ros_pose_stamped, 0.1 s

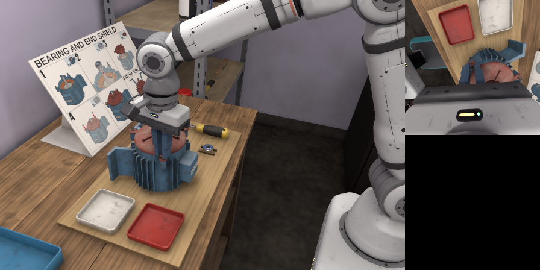R 547 150 157, -1 0 -100, 100 -2 -1, 10. Camera 227 622 602, 35 -74 -57, -89 -46 5
pose: {position: {x: 0.5471, y: 0.1499, z: 0.1565}, orientation: {x: -0.716, y: -0.698, z: 0.003, w: 0.002}}
gripper: {position: 0.0100}

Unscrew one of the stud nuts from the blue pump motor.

pose: {position: {x: 0.5473, y: 0.1499, z: 0.1561}, orientation: {x: -0.514, y: -0.858, z: 0.004, w: 0.001}}
gripper: {position: 0.0002}
